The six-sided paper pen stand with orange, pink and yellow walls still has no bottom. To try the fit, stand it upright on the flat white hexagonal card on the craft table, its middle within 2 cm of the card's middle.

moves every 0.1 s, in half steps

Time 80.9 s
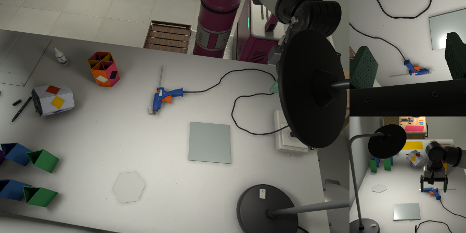C563 R575623346500600500484500401094e575582371

R498496502
R484496509498504498500
R461498516496508494500
R435500527492512490500
R413502534489516488500
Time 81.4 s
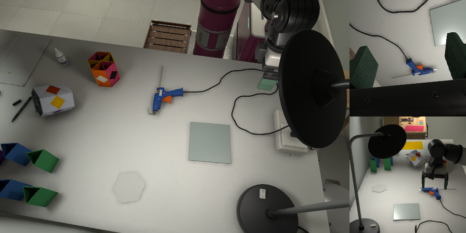C563 R565624350505600496478497403094e566583375

R404502538489520486500
R402504537489520486500
R402504539489520486500
R400504539489520486500
R400504539489520486500
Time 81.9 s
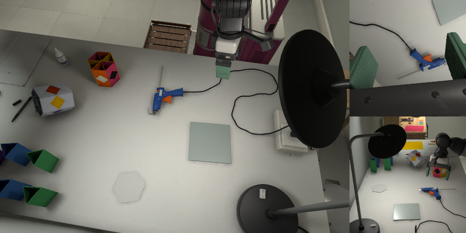C563 R542625358515598485461492408094e539586389

R402506537489520486460
R402508537489520486460
R402508537489520486460
R402508537489520486460
R402508537489520488460
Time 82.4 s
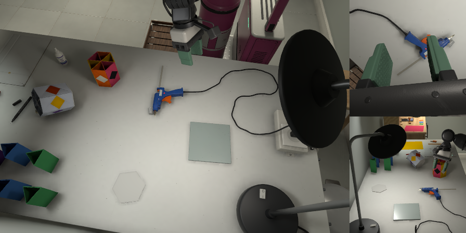C563 R513628368525592471442490419034e513590403

R402510537489520488464
R402512537489520486500
R402514537489520486500
R402514537489520486500
R402516539491520486500
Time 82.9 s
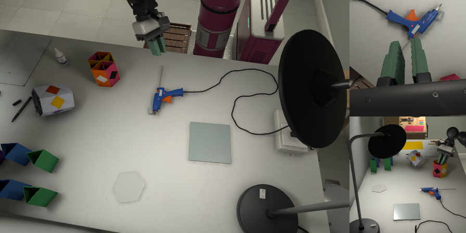C563 R487632378530585457427491432014e488597417

R402518537491520486500
R403520534489520488500
R404522536489520488500
R404526536489520486500
R403530534489520486500
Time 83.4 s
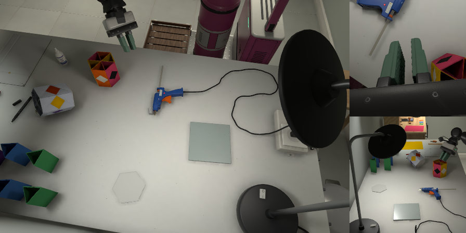C563 R463638386531578445416495446014e465606430

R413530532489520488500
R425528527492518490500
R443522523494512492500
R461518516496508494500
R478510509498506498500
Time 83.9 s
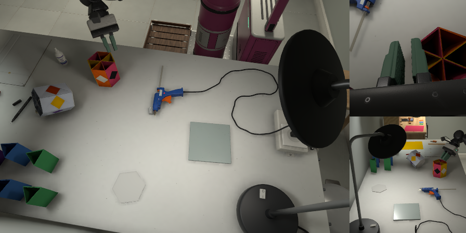C563 R445646392530571436409500458014e450615439

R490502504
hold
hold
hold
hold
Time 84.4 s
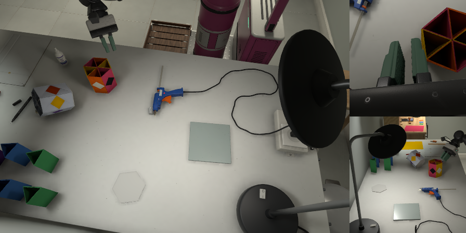C563 R444646392529571435409500459014e449615440

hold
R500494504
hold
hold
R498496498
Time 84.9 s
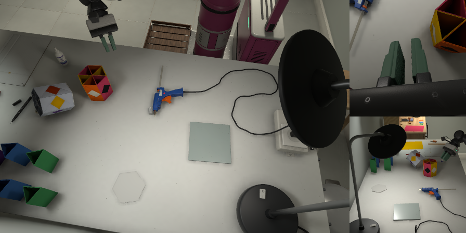C563 R444646392529571436409500459014e450615440

R491488478500498498500
R482480455500494498500
R475482437500494500500
R475488433500494500500
R480500447500494500500
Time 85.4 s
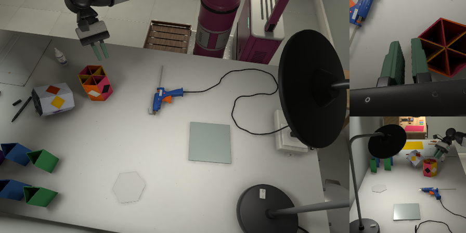C563 R440643378532571437411501455014e443612427

R486506467
R493506486
hold
hold
hold
R500512502
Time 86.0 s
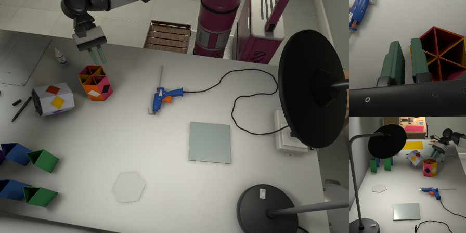C563 R438644375533571438411500454014e441614423

R500526502498498500500
R500532502
R500530502
R500526502
R500522502
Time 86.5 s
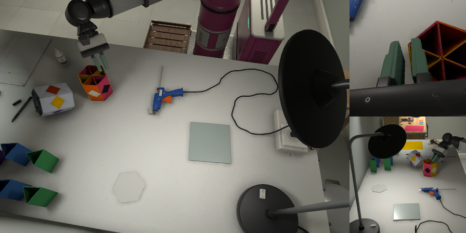C563 R438652375534570437412500453014e441621423

R500514502
R500510502
hold
hold
R498498502500500500487
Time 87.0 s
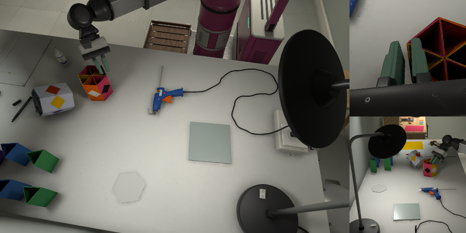C563 R439655375533570437412500453014e441624423

hold
hold
hold
R500496502
R500488502
R500478502
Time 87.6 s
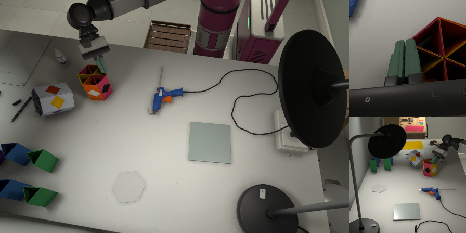C563 R438654375533570437412500453001e441623423

R500466502
R500456502
R498456500
R498466500
R500480502
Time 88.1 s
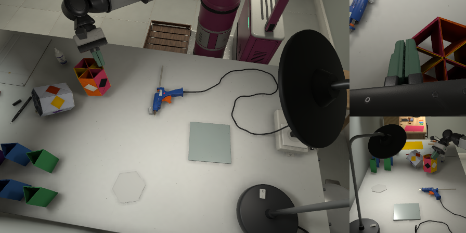C563 R438645375533570437412500453001e441615423

R500490502
hold
R500496502
R502496498
R509494478
R518492453500498500500
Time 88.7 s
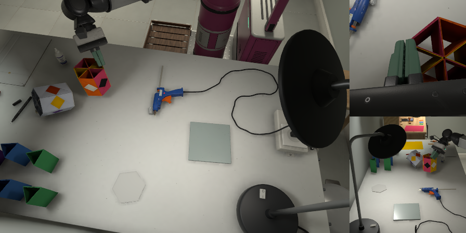C563 R439645374533570437412500453001e441614421

R531490425500496500500
R538488406500494500500
R541488396500494500500
R541488396500494500500
R541490396500494500500
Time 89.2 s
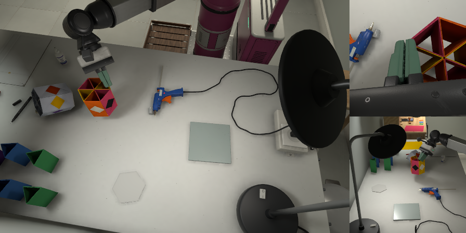C563 R448643352536571439414500449001e448612397

R541492396498494500500
R541492396498496500500
R541494398498496500500
R541494398500494500500
R541496396500494500500
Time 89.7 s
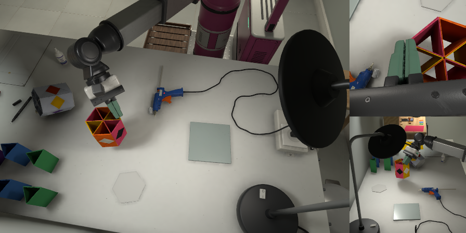C563 R461642321539571441417500445001e456611370

R541498396500494500500
R541500396498494498500
R539506398498494498500
R539512400
R534522414500496500500
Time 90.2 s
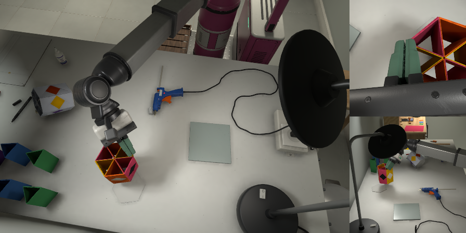C563 R472644293542570443420500440001e463612343

R527532435
R516538461
R507536482
R500528496
R498518502
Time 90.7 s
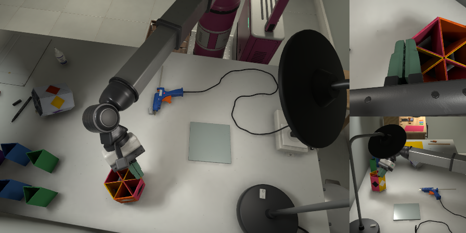C563 R476653282543571444421500439001e466621332

R500508504
R500502502
hold
hold
R500502502500500500512
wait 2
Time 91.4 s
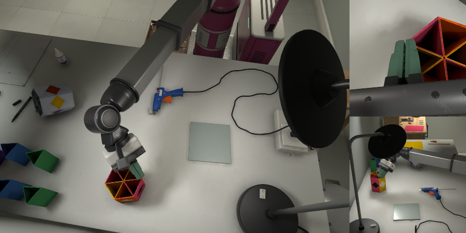C563 R476655282543570443420500439001e466622333

hold
R498494502
hold
R498488502
R500476502
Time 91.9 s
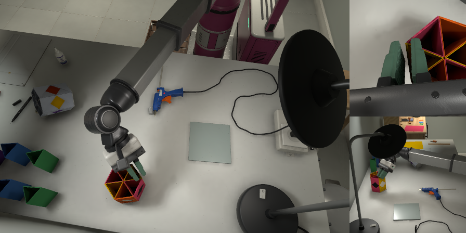C563 R476655282543570444420500439013e466622333

R500454502
R500430502
R500414506500500500540
R503406514500500500540
R507416524500500500540
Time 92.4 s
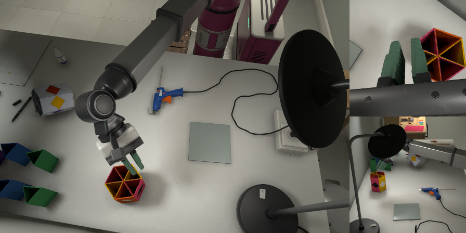C563 R476637283543571444420500439015e467606334

R509432528500500500540
R507458522500500500540
R503478512500500500540
hold
hold
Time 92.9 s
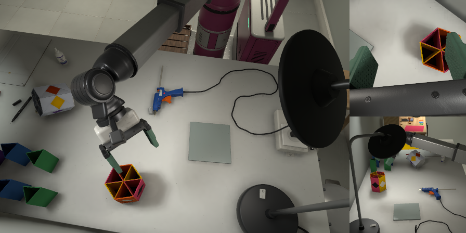C563 R478628288543571444420500439094e468598338

hold
hold
hold
hold
hold
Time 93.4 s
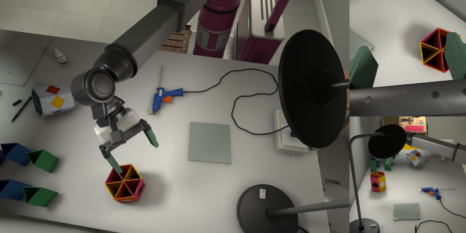C563 R478628287543571444420500439094e468598337

hold
hold
hold
hold
hold
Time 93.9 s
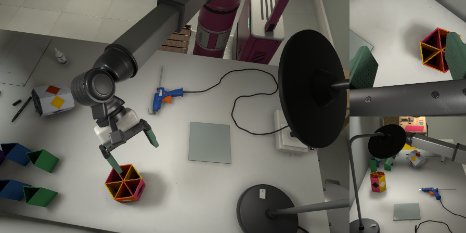C563 R478628287543571444420500439094e468598337

done
